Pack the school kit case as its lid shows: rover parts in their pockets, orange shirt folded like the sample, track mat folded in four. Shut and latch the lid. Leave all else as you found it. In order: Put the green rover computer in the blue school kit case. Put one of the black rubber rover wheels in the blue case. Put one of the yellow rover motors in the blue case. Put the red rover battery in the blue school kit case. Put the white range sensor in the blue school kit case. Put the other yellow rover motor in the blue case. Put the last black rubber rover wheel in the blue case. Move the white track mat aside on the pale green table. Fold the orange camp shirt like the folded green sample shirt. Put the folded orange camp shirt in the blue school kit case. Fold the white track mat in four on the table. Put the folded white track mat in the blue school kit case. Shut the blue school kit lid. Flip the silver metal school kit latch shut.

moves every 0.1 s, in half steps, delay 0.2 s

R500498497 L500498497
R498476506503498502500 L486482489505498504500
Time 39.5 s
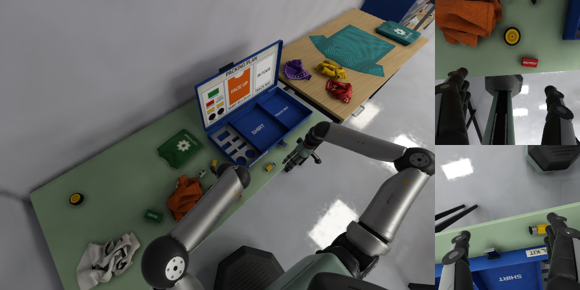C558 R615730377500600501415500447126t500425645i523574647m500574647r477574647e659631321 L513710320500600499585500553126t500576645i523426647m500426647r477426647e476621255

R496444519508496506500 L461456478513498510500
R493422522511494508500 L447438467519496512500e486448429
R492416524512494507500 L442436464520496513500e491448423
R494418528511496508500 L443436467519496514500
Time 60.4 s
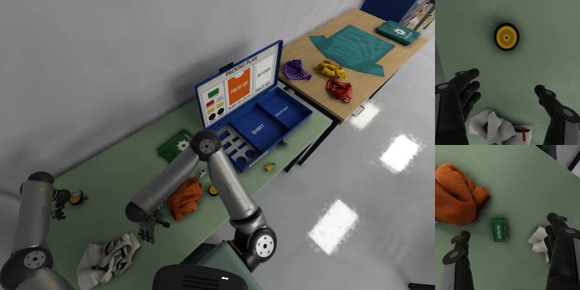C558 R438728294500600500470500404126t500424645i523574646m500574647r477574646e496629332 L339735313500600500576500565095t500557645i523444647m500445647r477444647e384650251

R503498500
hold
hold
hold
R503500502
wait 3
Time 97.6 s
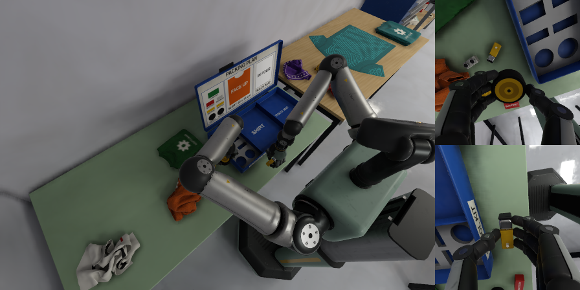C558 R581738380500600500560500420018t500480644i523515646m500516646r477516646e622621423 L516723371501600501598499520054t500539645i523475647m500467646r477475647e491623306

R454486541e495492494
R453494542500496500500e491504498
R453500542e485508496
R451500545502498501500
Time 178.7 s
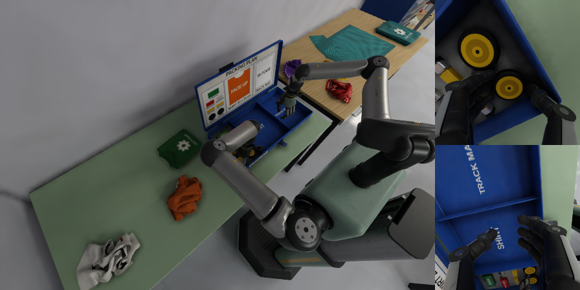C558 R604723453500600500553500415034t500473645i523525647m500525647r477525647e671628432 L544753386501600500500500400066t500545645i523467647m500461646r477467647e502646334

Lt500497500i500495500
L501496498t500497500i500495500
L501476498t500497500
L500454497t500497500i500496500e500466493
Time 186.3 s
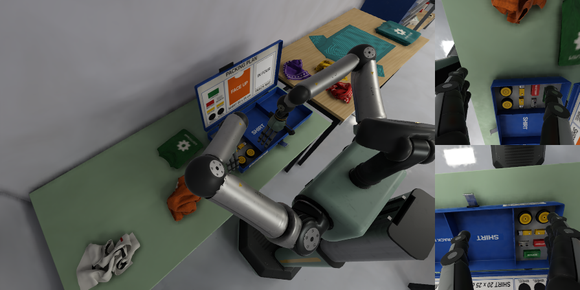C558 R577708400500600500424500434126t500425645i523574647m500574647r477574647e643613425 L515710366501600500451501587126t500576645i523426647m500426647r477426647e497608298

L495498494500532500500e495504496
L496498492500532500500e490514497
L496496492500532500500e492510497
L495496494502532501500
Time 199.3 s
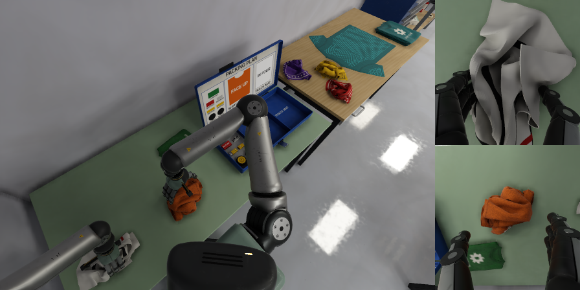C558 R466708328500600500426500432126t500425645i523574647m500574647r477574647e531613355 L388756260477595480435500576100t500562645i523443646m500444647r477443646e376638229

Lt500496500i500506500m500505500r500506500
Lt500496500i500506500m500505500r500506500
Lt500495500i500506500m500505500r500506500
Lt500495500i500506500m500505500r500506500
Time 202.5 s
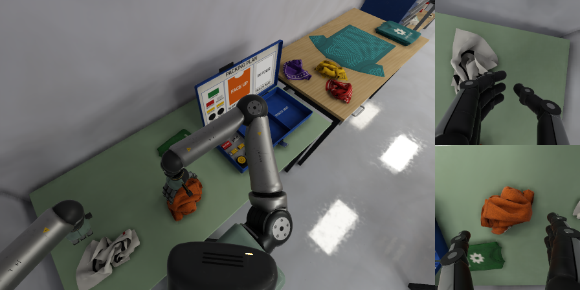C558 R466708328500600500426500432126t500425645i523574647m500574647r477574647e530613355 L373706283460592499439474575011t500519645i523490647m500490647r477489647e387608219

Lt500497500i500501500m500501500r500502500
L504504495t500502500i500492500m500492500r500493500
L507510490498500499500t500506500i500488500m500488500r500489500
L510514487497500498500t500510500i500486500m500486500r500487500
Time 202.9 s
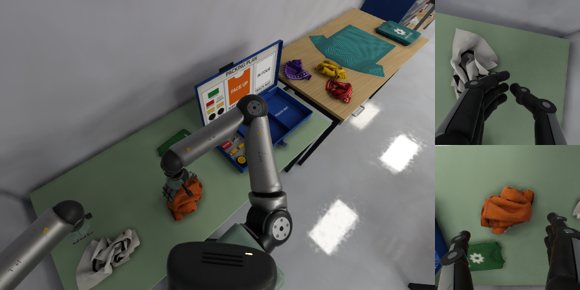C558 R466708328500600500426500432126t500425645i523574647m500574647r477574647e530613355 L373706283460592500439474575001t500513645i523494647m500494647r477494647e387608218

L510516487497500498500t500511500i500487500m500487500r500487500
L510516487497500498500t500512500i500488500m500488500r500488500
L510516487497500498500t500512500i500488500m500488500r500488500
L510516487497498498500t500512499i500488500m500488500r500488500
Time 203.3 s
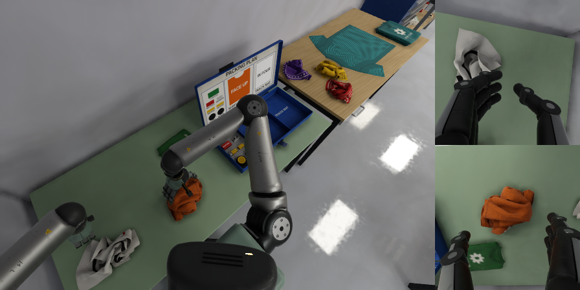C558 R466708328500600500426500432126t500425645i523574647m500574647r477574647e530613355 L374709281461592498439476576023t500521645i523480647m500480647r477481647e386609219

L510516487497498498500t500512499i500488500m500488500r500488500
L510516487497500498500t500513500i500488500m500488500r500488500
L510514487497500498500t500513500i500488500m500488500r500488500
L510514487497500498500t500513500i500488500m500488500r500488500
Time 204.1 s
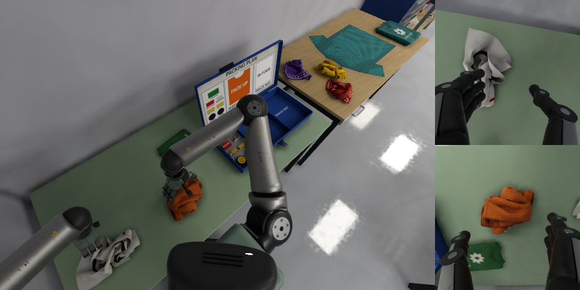C558 R466708328500600500426500432126t500425645i523574647m500574647r477574647e530613355 L378717275465593493438483576083t500551645i523450647m500450647r477450647e384613220

L510516487498498496500t500512500i500488500m500488500r500488500
L510516487497500498500t500508500
L508516489497500498500t500507499
L508516489497500498500t500504499
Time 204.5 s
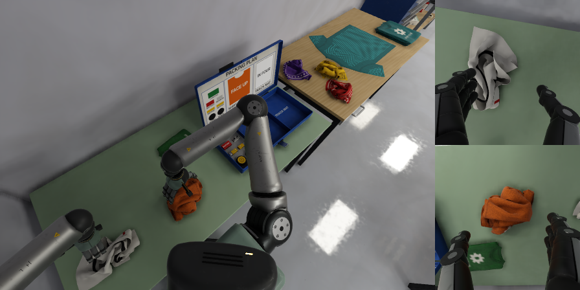C558 R466708328500600500426500432126t500425645i523574647m500574647r477574647e530613355 L380721273468594490437486576112t500564645i523435647m500435647r477435647e383615220

L510516487e501504508
L510514487498500499500t500501500
L508514489497500498500
L508516489497498498500
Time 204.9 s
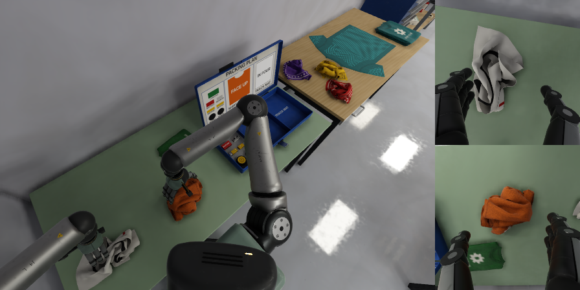C558 R466708328500600500426500432126t500425645i523574647m500574647r477574647e531613355 L381725270469594488437489577118t500569645i523433647m500433647r477433647e383616221

L508518489497498498500
L508518489
L508516489497500498500
L508514486
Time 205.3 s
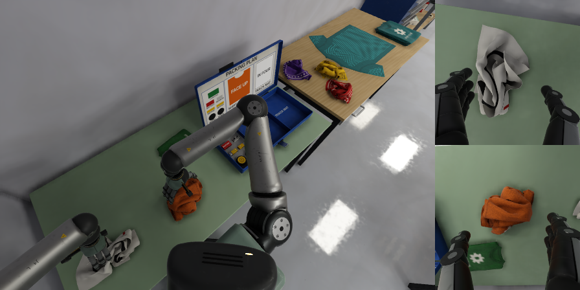C558 R466708328500600500426500432126t500425645i523574647m500574647r477574647e531613355 L383729268471595486436492576118t500569645i523433647m500433647r477433647e382618223

L508516486498500496500
L508518489
L508518489497500498500
L510516487
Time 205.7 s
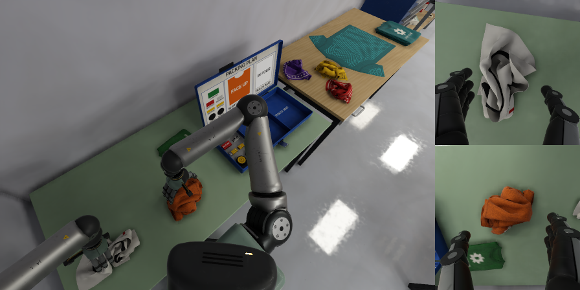C558 R466708328500600500426500432126t500425645i523574647m500574647r477574647e531613355 L384733265473595484436495576118t500569645i523433647m500433647r477433647e380621223

L510516487497498498500
L507516488497498498500
L507516488
L510516487497500498500
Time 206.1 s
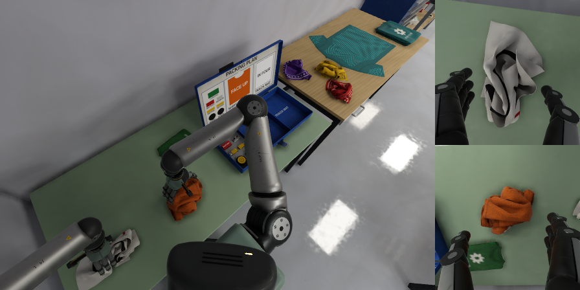C558 R466708328500600500426500432126t500425645i523574647m500574647r477574647e531613355 L386737263475595482435497576118t500569645i523433647m500433647r477433647e380623224

L510516487
L506512492498500499500
hold
hold
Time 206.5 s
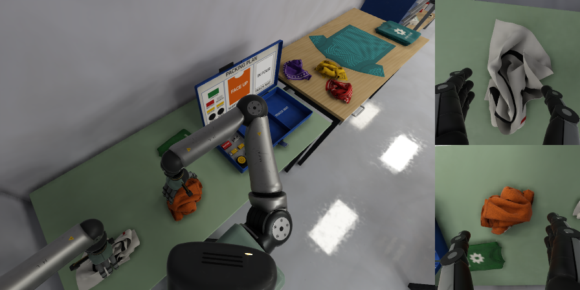C558 R466708328500600500426500432126t500425645i523574647m500574647r477574647e531613355 L387741260476595480435500576118t500569645i523433647m500433647r477433647e379625225

hold
L503500500
L503506500
L501510498
L501510498
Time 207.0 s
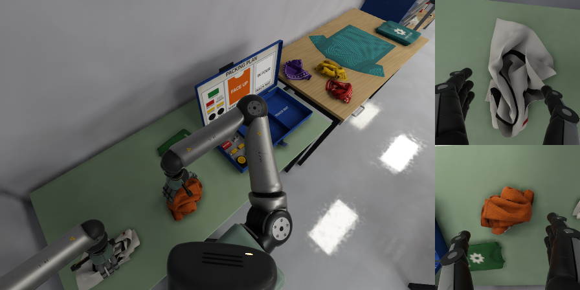C558 R466708328500600500426500432126t500425645i523574647m500574647r477574647e531613355 L388742260476595480435500576118t500569645i523433647m500433647r477433647e379626225

L501508498
L501508498
L503510500
L503510500
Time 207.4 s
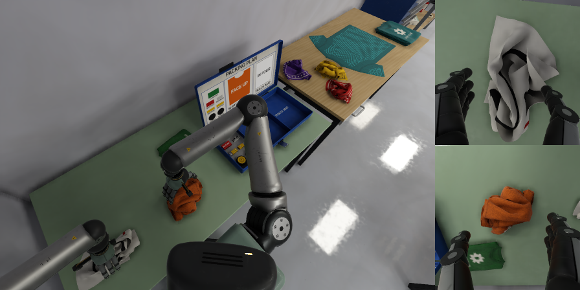C558 R466708328500600500426500432126t500425645i523574647m500574647r477574647e531613355 L388744260476595480435500576118t500569645i523433647m500433647r477433647e378628226

L501510498
L500510500
L500510500
L501510498e501502508
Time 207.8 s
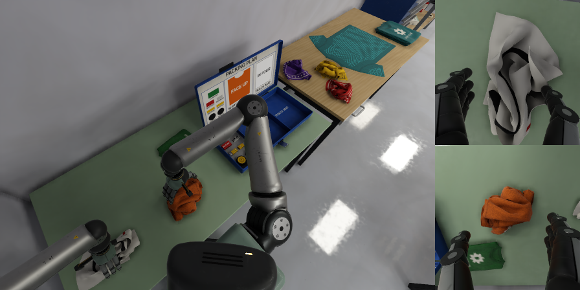C558 R466708328500600500426500432126t500425645i523574647m500574647r477574647e531613355 L388747260476595480435500576118t500569645i523433647m500433647r477433647e378629227

L504510498e500506507
L503508500
L501508498
L501510498e496516502
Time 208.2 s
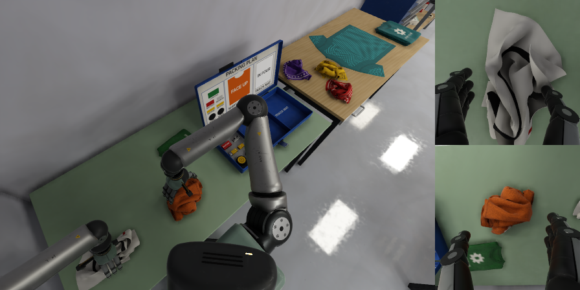C558 R466708328500600500426500432126t500425645i523574647m500574647r477574647e531613355 L388749260476595479435500576118t500569645i523433647m500433647r477433647e378631228

L501510498e492520497
L501510498
L502510501
L503510500
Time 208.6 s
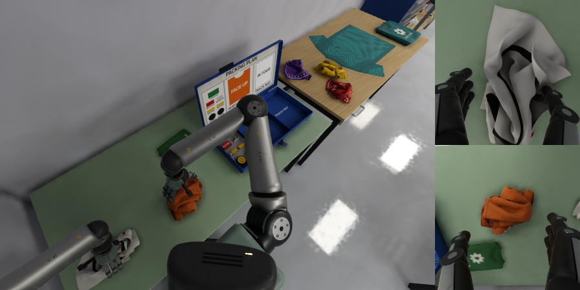C558 R466708328500600500426500432126t500425645i523574647m500574647r477574647e531613355 L388752260476595480435500576118t500569645i523433647m500433647r477433647e377634228

L501508498e496516499
L501508498
L501510498
L501510498
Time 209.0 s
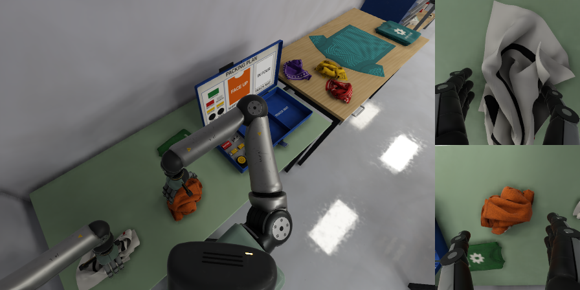C558 R466708328500600500426500432126t500425645i523574647m500574647r477574647e531613355 L388754260476595480435500576118t500569645i523433647m500433647r477433647e376637228

L503506500
L503502500
hold
hold
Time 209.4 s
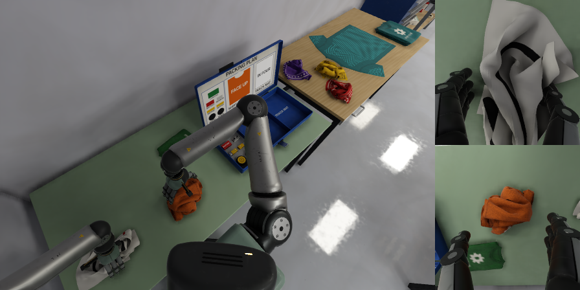C558 R466708328500600500426500432126t500425645i523574647m500574647r477574647e531613355 L388756260476595480435500576118t500569645i523433647m500433647r477433647e376638229

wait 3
Lt500496500i500502500m500502500r500502500
Lt500495500i500504500m500504500r500504500
Lt500495500
Li500504500m500503500r500503500
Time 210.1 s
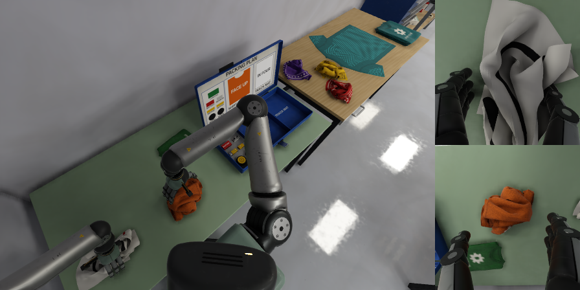C558 R466708328500600500426500432126t500425645i523574647m500574647r477574647e531613355 L388756260476595480435500576113t500566645i523435647m500435647r477435647e376638229

Lt500498500i500504500m500503500r500503500
Lt500498500i500504500m500503500r500503500
Lt500497500i500504500m500503500r500503500
Lt500497500i500504500m500503500r500503500
Lt500497500i500504500m500503500r500504500
Lt500497500i500504500m500503500
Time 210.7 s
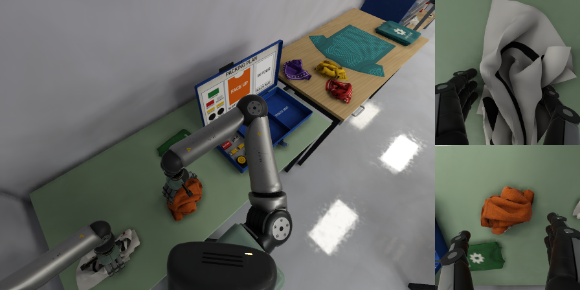C558 R466708328500600500426500432126t500425645i523574647m500574647r477574647e531613355 L388756260476595480435500576103t500561645i523442647m500441647r477441647e376638229

Lt500497500i500504500m500503500r500504500
Lt500497500i500504500m500504500r500504500
Lt500497500i500504500r500504500
Lt500497500i500504500m500504500r500504500
Lt500496500i500504500m500504500r500504500
Lt500496500i500504500m500504500r500505500
Lt500496500i500504500m500504500r500505500
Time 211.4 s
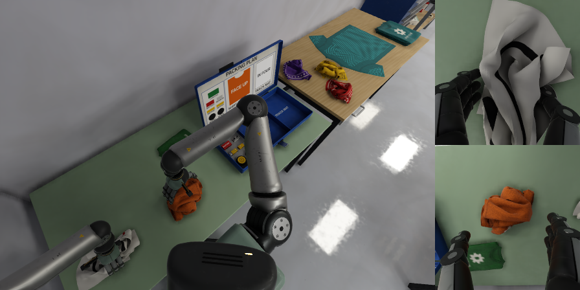C558 R466708328500600500426500432126t500425645i523574647m500574647r477574647e531613355 L388756260476595480435500576092t500556645i523450647m500447647r477447647e376638229

Lt500496500i500504500m500504500r500505500
Lt500496500i500505500m500504500r500505500
Lt500496500i500505500m500504500r500505500
Lt500496500i500505500m500504500r500505500
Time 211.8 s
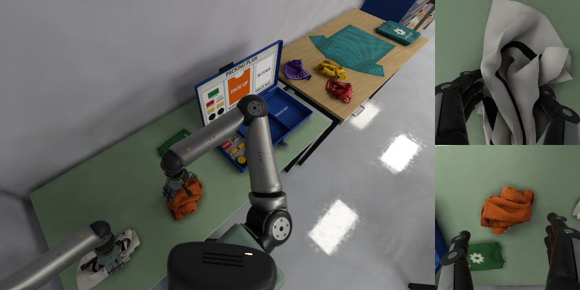C558 R466708328500600500426500432126t500425645i523574647m500574647r477574647e531613355 L388756260476595480435500576083t500553645i523454647m500452647r477452647e376638229

Lt500496500i500505500m500504500r500505500
Lt500496500i500505500m500505500r500505500
Lt500496500i500505500r500505500
Lt500496500i500505500m500505500r500505500
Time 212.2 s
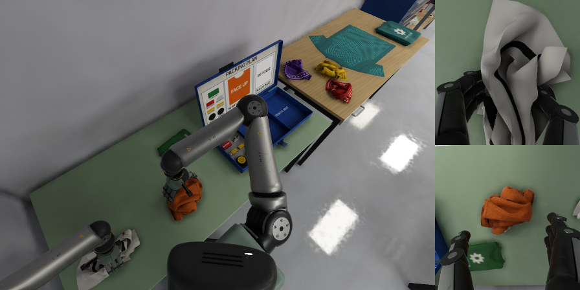C558 R466708328500600500426500432126t500425645i523574647m500574647r477574647e531613355 L388756260476595480435500576075t500549645i523460647m500456647r477456647e376638229

Lt500496500i500505500m500505500r500505500
Lt500495500i500505500m500505500r500505500
Lt500495500i500505500m500505500r500505500
Lt500495500i500505500m500505500r500505500
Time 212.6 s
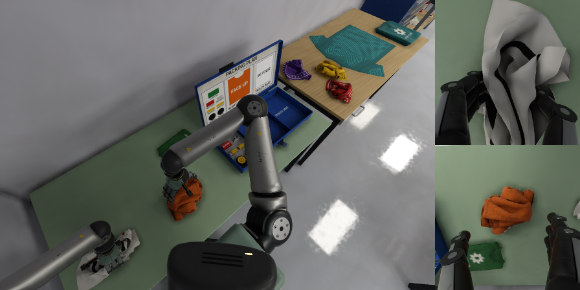C558 R466708328500600500426500432126t500425645i523574647m500574647r477574647e531613355 L388756260476595480435500576065t500545645i523466647m500462647r477461647e376638229

Lt500495500i500506500m500505500r500505500
Lt500495500i500506500m500505500r500505500
Lt500495500i500506500m500506500r500505500
Lt500495500i500506500m500506500r500505500
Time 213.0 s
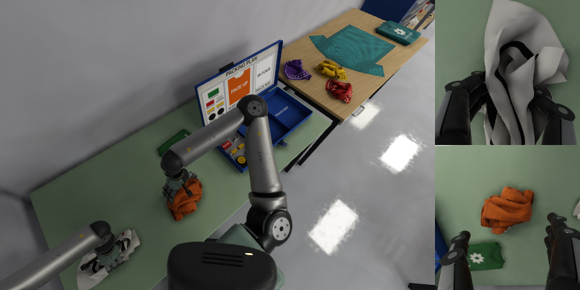C558 R466708328500600500426500432126t500425645i523574647m500574647r477574647e531613355 L388756260476595480435500576055t500540645i523472647m500467647r477465647e376638229

Lt500495500i500506500m500506500r500505500
Lt500495500i500506500m500506500r500505500
Lt500495500i500506500m500506500r500505500
Lt500495500i500506500m500506500r500505500
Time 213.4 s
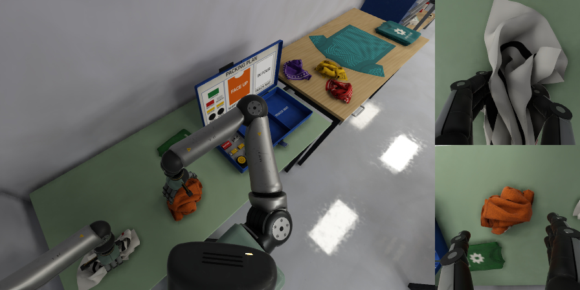C558 R466708328500600500426500432126t500425645i523574647m500574647r477574647e531613355 L388756260476595480435500576043t500535645i523479647m500474647r477469647e376638229

Lt500494500i500506500m500506500r500505500
Lt500494500i500506500m500506500r500505500
Lt500494500i500506500m500507500r500505500
Lt500494500i500506500m500507500r500505500
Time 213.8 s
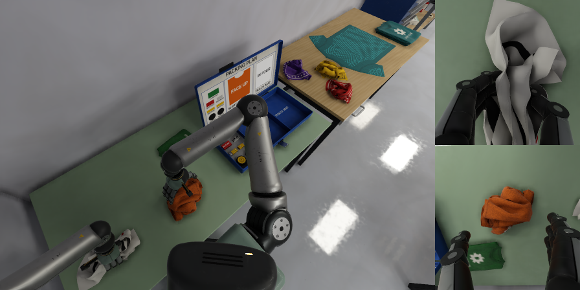C558 R466708328500600500426500432126t500425645i523574647m500574647r477574647e531613355 L388756260476595480435500576032t500530645i523486647m500481647r477474647e376638229

Lt500494499i500506499m500507499r500505500
Lt500494499i500507499m500507499r500505500
Lt500494500i500506500m500507500r500505500
Li500505500m500506500r500506500
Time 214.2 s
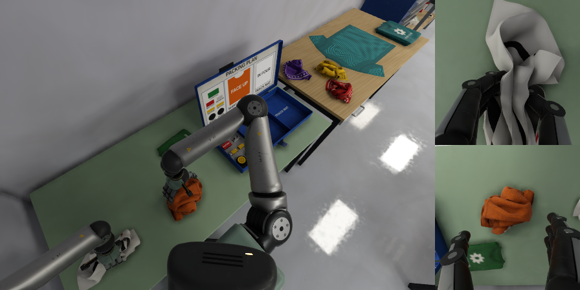C558 R466708328500600500426500432126t500425645i523574647m500574647r477574647e531613355 L388756260476595480435500576020t500525645i523493647m500488647r477479647e376638229

Lt500494500i500505500m500507499r500506500
Lt500493499m500508498r500506499
Lt500496499m500508498r500506499
Lt500499499r500505500
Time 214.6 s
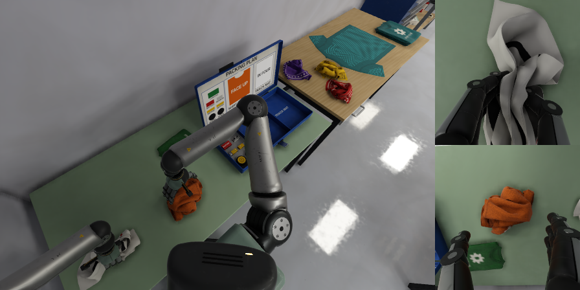C558 R466708328500600500426500432126t500425645i523574647m500574647r477574647e531613355 L388756260476595480435500576012t500522646i523498647m500492648r477485647e376638229

Lt500499499m500506499r500505500
Lm500503499r500505500
Lr500505500
Lt500498499r500505500
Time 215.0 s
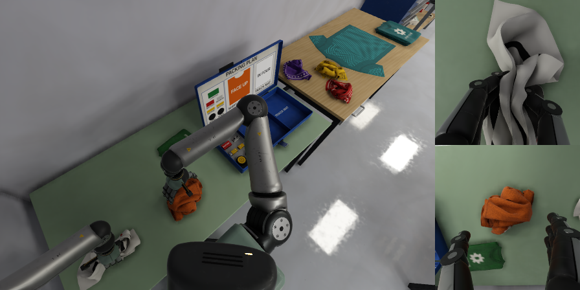C558 R466708328500600500426500432126t500425645i523574647m500574647r477574647e531613355 L388756260476595480435500576010t500522646i523499647m500495648r477491647e376638229

Lr500505500
Lr500506499
Lt500495498i500503498m500505498r500502499
Lt500487495i500507496m500509496r500505497
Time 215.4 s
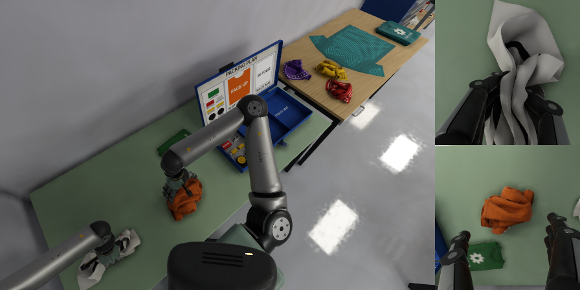C558 R466708328500600500426500432126t500425645i523574647m500574647r477574647e531613355 L388756260476595480435500576011t500523645i523499647m500495648r477496647e376638229

Lt500479492i500510494m500513494r500508495
Lt500477491i500511495m500513494r500509495
hold
Lt500480491
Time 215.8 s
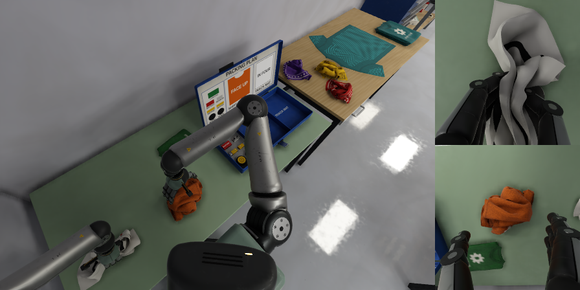C558 R466708328500600500426500432126t500425645i523574647m500574647r477574647e531613355 L388756260476595480435500576007t500520644i523502645m500496647r477498645e376638229

hold
Lm500514493
Li500508495
hold
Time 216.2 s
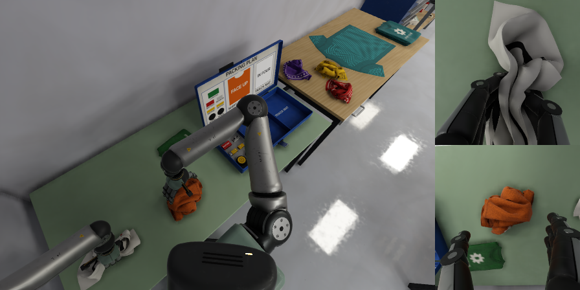C558 R466708328500600500426500432126t500425645i523574647m500574647r477574647e531613355 L388756260476595480435500576006t500519644i523503646m500496648r477498645e376638229

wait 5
L500494500
L498472503
L496450509
L496438512r500509496
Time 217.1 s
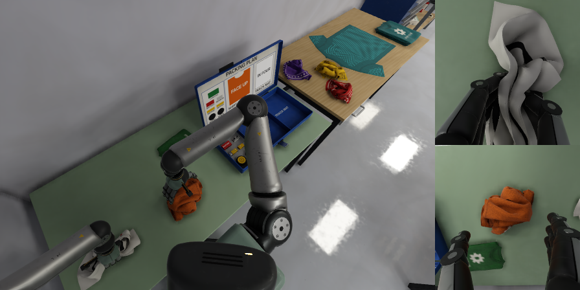C558 R466708328500600500426500432126t500425645i523574647m500574647r477574647e531613355 L388755260476595479435500576006t500519644i523503645m500495648r477498645e376636228

L496436512
L494438511
L493440512e512462491
L483442525505500504500e514462495
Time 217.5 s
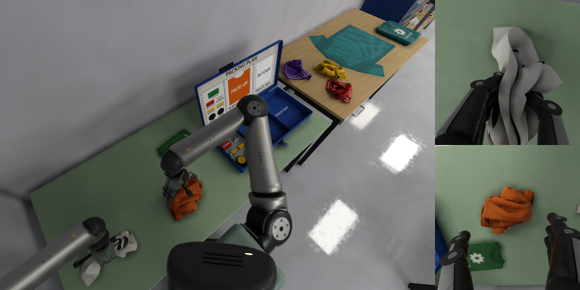C558 R466708328500600500426500432126t500425645i523574647m500574647r477574647e531613355 L386744263476595480435500576006t500519644i523503645m500495648r477498645e377630225

L473442539510502507500
L469444544508502509500
L468444546508502509500
L468444546511502508500e524458505
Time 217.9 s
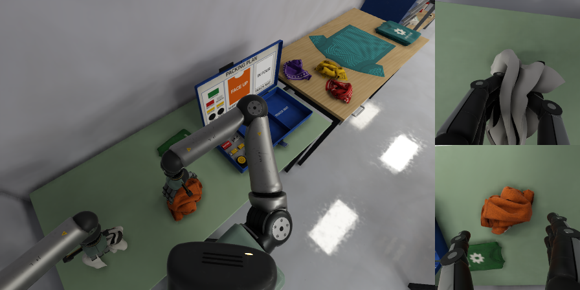C558 R466708328500600500426500432126t500425645i523574647m500574647r477574647e531613355 L381729270473595484436494576006t500519644i523503645m500495648r477498646e380621223

L467444543511502508500e527454508
L467442543510502510500e521468506
L469444544510502510500e514480505
L469446544511502508500e514482505
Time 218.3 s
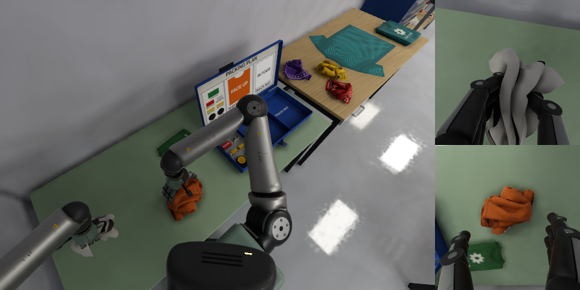C558 R466708328500600500426500432126t500425645i523574647m500574647r477574647e531613355 L373717281467594492437485576006t500519644i523503645m500495647r477498646e385613224

L465450546513502510500
L455470549514502511500
L445490553517504510500
L441502555518504509500
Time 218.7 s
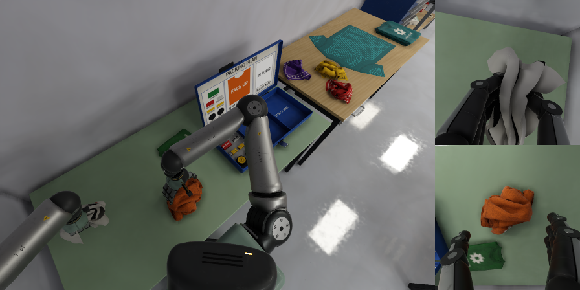C558 R466708328500600500426500432126t500425645i523574647m500574647r477574647e531613355 L365706292460592500440474576006t500519644i523503645m500495647r477498646e387610225

L439504557520504507500e481534508
L439502557520504510500e472550504
L441502555520504510500e472554507
L439502557520504510500e477554507
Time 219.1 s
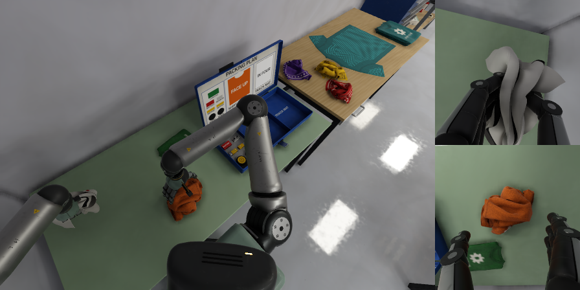C558 R466708328500600500426500432126t500425645i523574647m500574647r477574647e531613355 L352707305455588513444461573006t500519644i523503645m500495647r477498646e383617226

L439502557520504510500e480552510
L442504557518504509500
L442504557518504509500
L442502557520504510500
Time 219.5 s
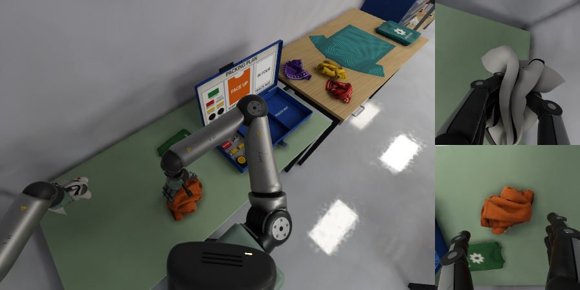C558 R466708328500600500426500432126t500425645i523574647m500574647r477574647e531613355 L338707318450582527449447568007t500519644i523503645m500495647r477498646e379627228

L441502558521504509500
L441502558521506509500
L445502553520504510500
L467500533512502507500
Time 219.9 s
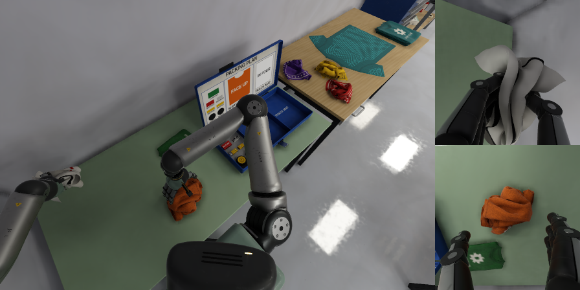C558 R466708328500600500426500432126t500425645i523574647m500574647r477574647e531613355 L324708332446575539454435561006t500519644i523503645m500496647r477498646e379634233

L492498511
hold
hold
hold
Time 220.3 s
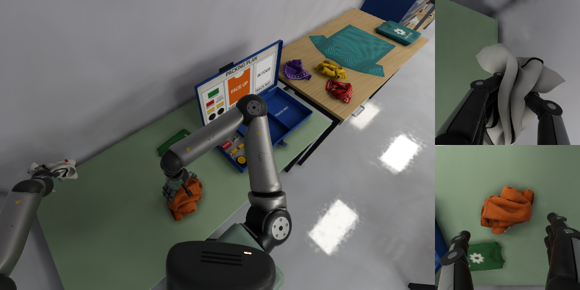C558 R466708328500600500426500432126t500425645i523574647m500574647r477574647e531613355 L318709338445570545457430557006t500519644i523503645m500496647r477498646e379636235

hold
hold
hold
hold
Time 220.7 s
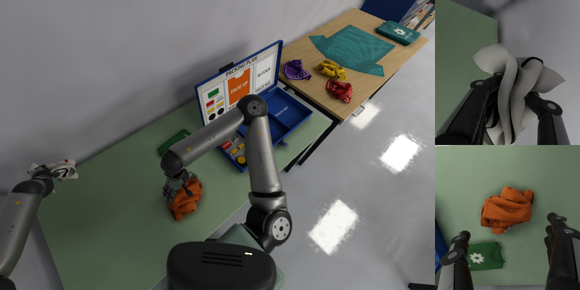C558 R466708328500600500426500432126t500425645i523574647m500574647r477574647e531613355 L318709338444570545457430557006t500519644i523503645m500496647r477498646e378637235

hold
hold
hold
hold
